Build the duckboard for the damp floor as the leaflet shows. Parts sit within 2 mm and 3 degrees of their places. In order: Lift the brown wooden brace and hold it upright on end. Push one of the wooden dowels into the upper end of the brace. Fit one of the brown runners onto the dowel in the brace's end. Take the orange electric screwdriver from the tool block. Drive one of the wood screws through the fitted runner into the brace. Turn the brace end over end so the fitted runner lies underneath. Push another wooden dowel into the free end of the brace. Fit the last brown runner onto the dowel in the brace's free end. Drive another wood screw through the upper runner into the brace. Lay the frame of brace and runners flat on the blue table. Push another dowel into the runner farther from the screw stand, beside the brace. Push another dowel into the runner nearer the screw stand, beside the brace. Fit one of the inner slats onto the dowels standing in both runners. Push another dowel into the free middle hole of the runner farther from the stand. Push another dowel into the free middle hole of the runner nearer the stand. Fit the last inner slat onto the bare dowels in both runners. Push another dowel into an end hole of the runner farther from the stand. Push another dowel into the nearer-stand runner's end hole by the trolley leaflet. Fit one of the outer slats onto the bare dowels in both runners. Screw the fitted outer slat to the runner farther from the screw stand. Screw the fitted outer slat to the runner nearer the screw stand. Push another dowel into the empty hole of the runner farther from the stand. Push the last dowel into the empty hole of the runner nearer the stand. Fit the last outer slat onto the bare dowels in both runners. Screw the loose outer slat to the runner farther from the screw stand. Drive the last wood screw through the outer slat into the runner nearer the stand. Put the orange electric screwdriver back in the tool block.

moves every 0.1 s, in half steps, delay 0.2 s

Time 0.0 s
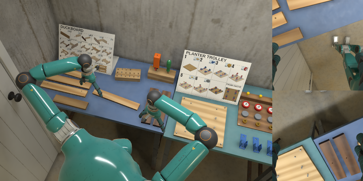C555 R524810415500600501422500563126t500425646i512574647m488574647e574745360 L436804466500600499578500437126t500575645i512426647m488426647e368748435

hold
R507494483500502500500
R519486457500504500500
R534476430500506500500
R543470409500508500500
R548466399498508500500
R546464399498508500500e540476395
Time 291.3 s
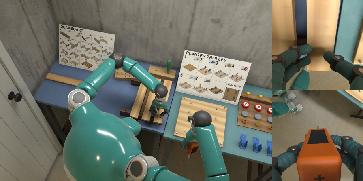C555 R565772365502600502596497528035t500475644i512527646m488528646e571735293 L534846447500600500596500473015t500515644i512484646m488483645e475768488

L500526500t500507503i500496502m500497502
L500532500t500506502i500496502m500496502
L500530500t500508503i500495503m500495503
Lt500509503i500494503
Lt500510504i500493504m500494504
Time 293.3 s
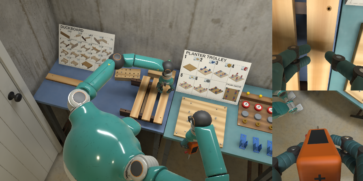C555 R565772365503600502596497528035t500475644i512527646m488528646e571735293 L548844496500600500596500473023t500521646i512480647m488480647e475772488

L513524552
L505528524
L501528507
L501528502
L500534500
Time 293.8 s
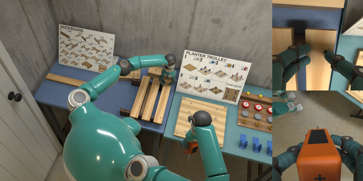C555 R565772364503600502596497528035t500475644i512527646m488528646e571735292 L552847509500600500596500473023t500520646i512480646m488480647e483777482

L500534500
hold
hold
Lt500497499i500502500m500502500
L498528501t500494498i500504499m500504499
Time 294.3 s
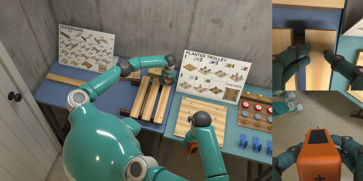C555 R565772364502600502596497528035t500475644i512527646m488528646e571735293 L552848509501600500596499473023t500520645i512480646m488480646e484778481

L498500501t500496499i500502500m500502500
L494466500t500501501i500499501m500499501
L475436495500504497500t500507502i500496502m500496502
L442420492500508497500t500503501i500499501m500499501
L409440486500514500500
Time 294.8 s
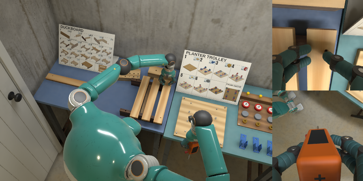C555 R566772365502600502596497528035t500475644i512527646m488528646e571736293 L548840508501600501596499471025t500521645i512479647m488479647e478773486

L395460485500516500500t500499500
L388470486498518501500
L385470486498518501500e383464533
L383468485498518501500e385464520
L383470485497518503500e387468510
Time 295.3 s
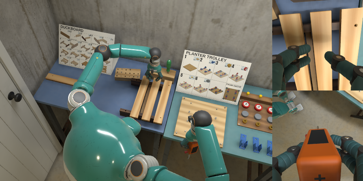C555 R565772365502600502596497528035t500475644i512527646m488528646e571735293 L522829505501600501591499458023t500521645i512480647m488480647e447761500

L389470485497516503500
L396474487498516501500
L420478490498514501500
L444486493498510501500
L470494496
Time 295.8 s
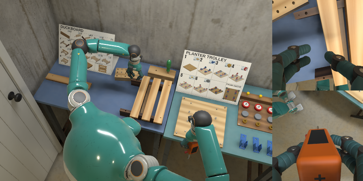C555 R565772365503600502596497528035t500475644i512527646m488528646e571735293 L493821501501600500583499444023t500520645i512480647m488480647e420754500

L489498499
hold
hold
hold
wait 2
L503500503
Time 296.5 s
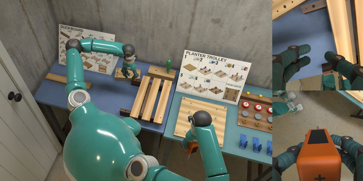C555 R565772365502600502596497528035t500475644i512527646m488528646e571735293 L491820501501600500583499444023t500520645i512480647m488480647e416753499

hold
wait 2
B500500501
B499500507
B498500516
B498500525
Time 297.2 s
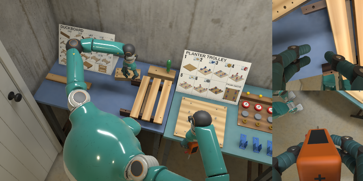C555 R565772365502600502596497529035t500475644i512527646m488528646e572735293 L490820501501600500583499444023t500520645i512480647m488480647e415753499

B497500535
L500502500 B496500544
B495500551
B495500558
B494500565
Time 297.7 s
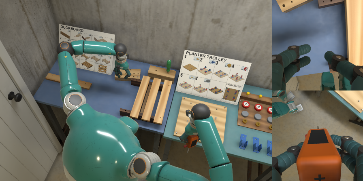C555 R564772378502600502591497542035t500475644i512527646m488528646e581735307 L471820502501600500590499456023t500520645i512480647m488480647e397753489

B493500571
B493500575
B493500578
B492500581
B492500582
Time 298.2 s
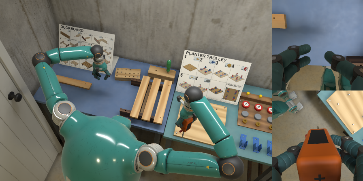C555 R558772401501600503577497564035t500475644i512527646m488528646e592735337 L435820496501600500598499482023t500520645i512480647m488480647e367753464

B492500582
R500498500502500500500 B492500581
B493499579
B493499576
B493500573
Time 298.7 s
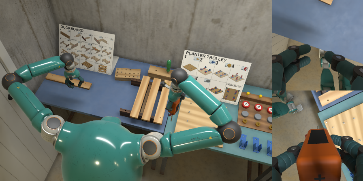C555 R543772423501600504554497584035t500475644i512527646m488528646e595735373 L397820478501600501599499512023t500520645i512480647m488480647e342753427

B494500567
B495500560
B495500553
B496500545
B496500537
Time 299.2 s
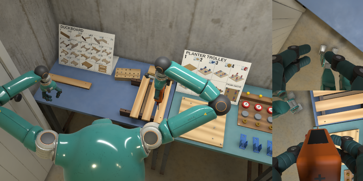C555 R527772438500600504532497595035t500475644i512527646m488528646e589735402 L372820455501600501593499536023t500520645i512480647m488480647e331753393

B497500529
B498500520
B499500509
hold
hold
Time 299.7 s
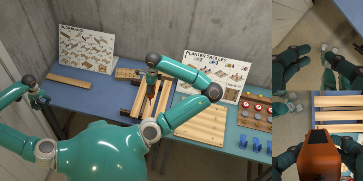C555 R520772442499600504523497597035t500475644i512527646m488528646e585735412 L364820445500600501590499544023t500520645i512480647m488480647e329753379

hold
hold
R494504528502510501500 Lt500495500i500505500m500505500
R487514561502520501500
R479528590500526500500 Lt500499500i500501500m500501500
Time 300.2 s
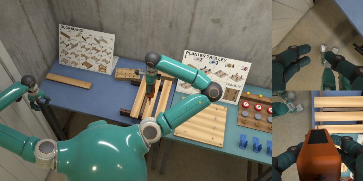C555 R519773444499600504525496597035t500475644i512527646m488528646e585735413 L364820445500600501590499544021t500519645i512481647m488481647e329753379

R475536608499530502500 Lt500491497i500507498m500507498
R474540614499534502500 Lt500499500i500501500m500501500
R476540615500536500500e449490560 Lt500492497i500507498m500506498
R475538612500534500500e443492560 Lt500503502i500499501m500499501
R474538614502534501500e440500561
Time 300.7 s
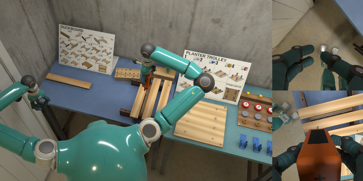C555 R514781469499600503549498587035t500475644i512527646m488528646e574733428 L364820445500600500590500544009t500513644i512487646m488486646e329753379

R474540614502534501500e436508562 Lt500504502
R474542614499534502500e429514564
R474536616501536503500e423518562
R474540614502536501500e417526562
R474538610502534501500e411534560
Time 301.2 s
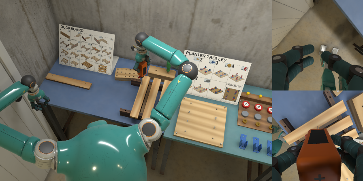C555 R508792500499600502574499568035t500475644i512527646m488528646e556735445 L364820445500600501590500544012t500515646i512486647m488486647e330753379

R475534606502530501500e402540554
R479528590502526501500e408542544
R483524571502522501500e414544533
R487524559502518501500e412548528
R490524541502512501500e433538516
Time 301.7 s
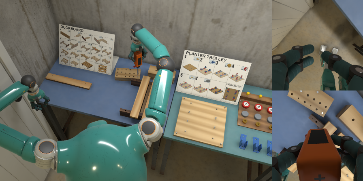C555 R502802526500600502590499545035t500475644i512527646m488528646e531747458 L364820445500600500590500544012t500515646i512486647m488486647e329754379

R493536519500506500500
R498528506t500536482m500470489
hold
R501498498502500501500
hold
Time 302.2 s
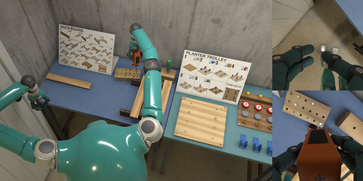C555 R500809534500600502593500538035t500475644i512527646m488528646e522753461 L364820445500600500590499544012t500515646i512486647m488486647e329753379

hold
hold
hold
L500498500
L501492498
R501500498 L501486498
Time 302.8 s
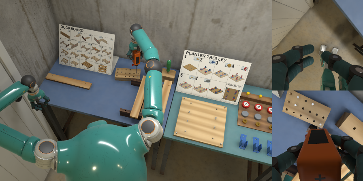C555 R501809534499600503593500538035t500475644i512527646m488528646e523753461 L364820445500600500590500544012t500515646i512486647m488486647e329753379

L501484498502500501500
R501500498 L500488500
hold
hold
hold
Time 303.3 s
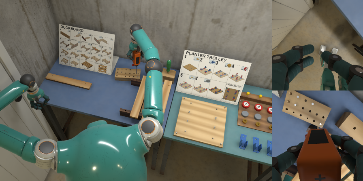C555 R501809533499600503593500538035t500475644i512527646m488528646e524753461 L364817445500600501590499544012t500515646i512486647m488486647e329752378

R508510507498500499500
R516520514
R511524510498500499500 L500500500
R505518504
R500514500
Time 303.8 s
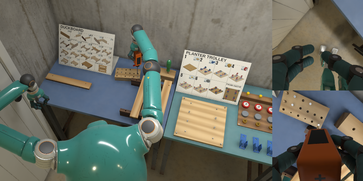C555 R503813535500600501593500538035t500475644i512527646m488528646e520757462 L364817445500600501590499544012t500515646i512486647m488486647e329752378

R501514498
R500512500
R500510500
R498508499
R500508500
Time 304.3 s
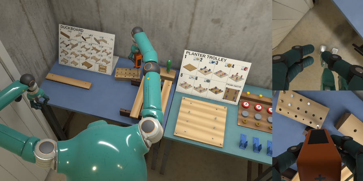C555 R503817535500600501593500538035t500475644i512527646m488528646e521759462 L364817445500600501590499544012t500515646i512486647m488486647e329752378

R500510500
R500510500
R500510500
hold
hold
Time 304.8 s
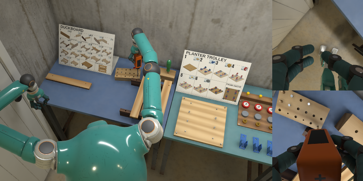C555 R503818535500600502593500538035t500475644i512527646m488528646e521760462 L364817445500600501590499544012t500515646i512486647m488486647e329752378

R502506501
R502496501
R500480500
R500460500
R500444500
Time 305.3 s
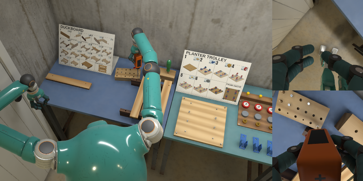C555 R503816536500600501593500538035t500475644i512527646m488528646e521759462 L364817445500600501590499544012t500515646i512486647m488486647e329753378

R499444497
R499450496
R505460487500494500500
R514474473500488500500e569454486
R517482464500484500500
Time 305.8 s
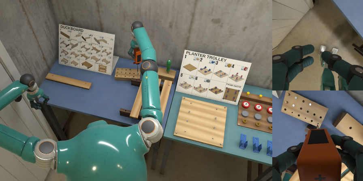C555 R503804534500600502591500540035t500475644i512527646m488528646e520753461 L364817445500600501590499544012t500515646i512486647m488486647e329752378

R520480454500480500500
R525472437500474500500
R533464420500468500500
R540462406497460501500e602458445
R542466398497456501500e599466437
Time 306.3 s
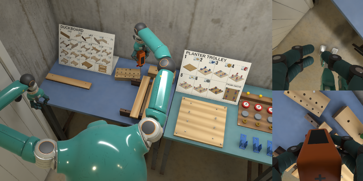C555 R510797517500600502579499561035t500475644i512527646m488528646e545741453 L364817445500600501590499544012t500515646i512486647m488486647e329752378

R544478393498456499500e596480432
R545488391498456499500e593494429
R548494390497456501500e586500426
R548500388497456501500
R546496389498454499500
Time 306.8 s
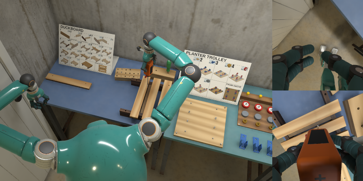C555 R523794488499600502549499587035t500475644i512527646m488528646e570737434 L364817445500600501590499544012t500515646i512486647m488486647e329752378

R546498389498454499500
R547496391498456499500
R547496391498456499500
R546498395498458499500
R540500404497462501500
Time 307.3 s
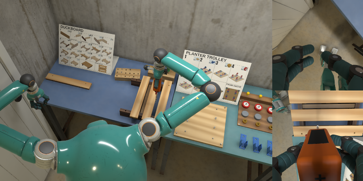C555 R534793462499600502514499599035t500475644i512527646m488528646e589742411 L364817445500600501590499544012t500515646i512486647m488486647e330752378

R529508432496472501500
R515518463496484499500e513520469
R507514487
R501504498500498500500
hold
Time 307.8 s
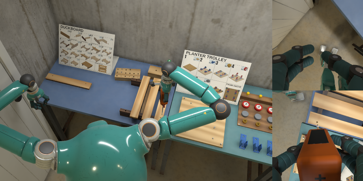C555 R540796446498600500493500600035t500475644i512527646m488528646e595748396 L364817445500600501590499544012t500515646i512486647m488486647e329753378

hold
hold
hold
R499496502
R499492502
hold
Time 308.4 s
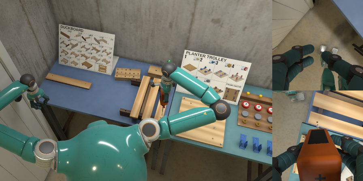C555 R540796446498600500493500600035t500475644i512527646m488528646e595748396 L364817445500600501590499544012t500515646i512486647m488486647e329752378

hold
hold
R494510498
R491522497
R491524497
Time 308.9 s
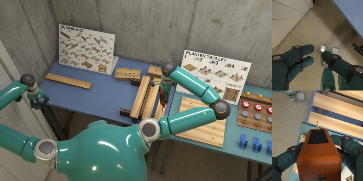C555 R540796447498600500493500600035t500475644i512527646m488528646e595748397 L364817445500600501590499544012t500515646i512486647m488486647e329752378

R494522498502500501500
R499520497
R499518497
R500518500
R500522500
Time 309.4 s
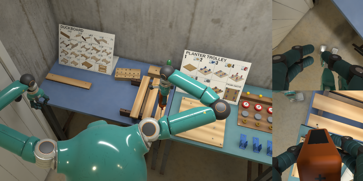C555 R538802446498600501493499600035t500475644i512527646m488528646e595749396 L364817445500600501590499544012t500515646i512486647m488486647e329752378

R500520500
R500514500
R500506500
hold
R500504500
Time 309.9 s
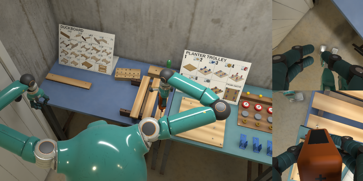C555 R538807446498600501493499600035t500475644i512527646m488528646e595749396 L364817445500600501590499544012t500515646i512486647m488486647e329752378

hold
hold
hold
R500508500
R500514500
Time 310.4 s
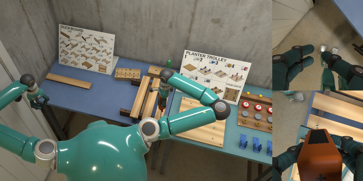C555 R538807446498600501493499600035t500475644i512527646m488528646e595749396 L364817445500600501590499544012t500515646i512486647m488486647e329752378

R500516500
R503518499
R503518499
R503518499
R503520499
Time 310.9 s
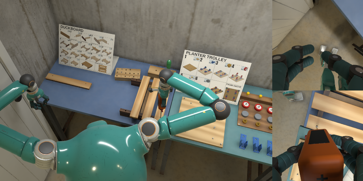C555 R538808446498600501492499600035t500476644i512528646m488528646e595748397 L364817445500600501590499544012t500515646i512486647m488486647e329752378

hold
hold
hold
R503518499
R503518499
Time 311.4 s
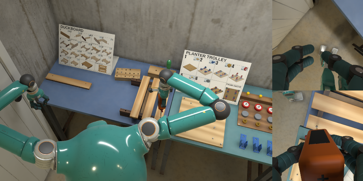C555 R538808446498600501492499600035t500476643i512528646m488528646e595748397 L364817445500600501590499544012t500515646i512486647m488486647e329752378

R503520499
hold
hold
R505518498
R505520498
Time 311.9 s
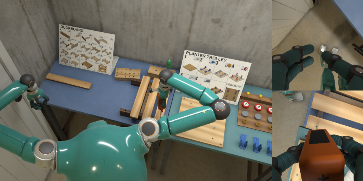C555 R537808446498600501492498600035t500476643i512528646m488528646e595748397 L364817445500600501590499544012t500515646i512486647m488486647e329752378

hold
hold
R503520499
hold
hold
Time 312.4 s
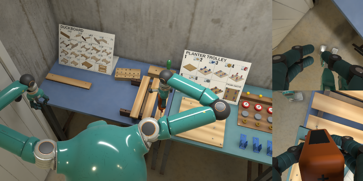C555 R537809446498600502492498600035t500476643i512528646m488528646e595748397 L364817445500600501590499544012t500515646i512486647m488486647e329752378

R504520499
hold
R503520499
R503520499
hold
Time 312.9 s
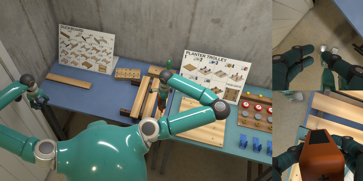C555 R537809446498600501492498600035t500476643i512528646m488529646e595748397 L364817445500600501590499544012t500515646i512486647m488486647e329752378

R505520498
hold
R503520499
R503520499
hold
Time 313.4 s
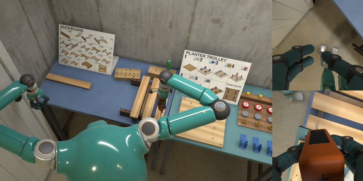C555 R538810446498600502492498600035t500476643i512528646m488529646e595748397 L364817445500600501590499544012t500515646i512486647m488486647e329752378

R504520499
R503520499
R503520499
hold
R505520498
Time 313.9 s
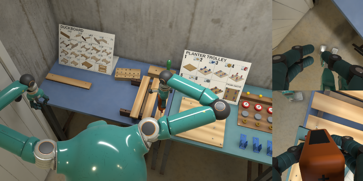C555 R537810446498600502491498600035t500476643i512528646m488529646e595748397 L364817445500600501590499544012t500515646i512486647m488486647e329752378

hold
R503520499
R503520499
hold
R505520498
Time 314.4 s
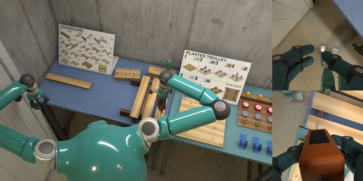C555 R537811446498600502491498600035t500476643i512528646m488529646e595748397 L364817445500600501590499544012t500515646i512486647m488486647e329752378

hold
R503520499
R503520499
hold
R504522499
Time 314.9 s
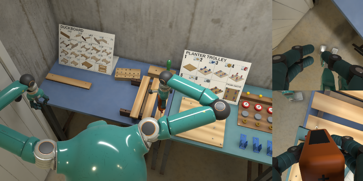C555 R537811446498600502491498600035t500476643i512528646m488529646e595748397 L364817445500600501590499544012t500515646i512486647m488486647e329752378

hold
R505520498
hold
hold
R503520499
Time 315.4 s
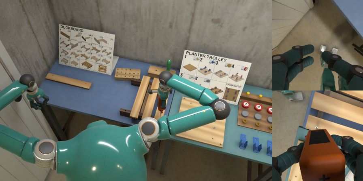C555 R537811446498600502491498600035t500477643i512528646m488529646e595748397 L364817445500600501590499544012t500515646i512486647m488486647e329752378

hold
R505522498
R505522498
hold
hold
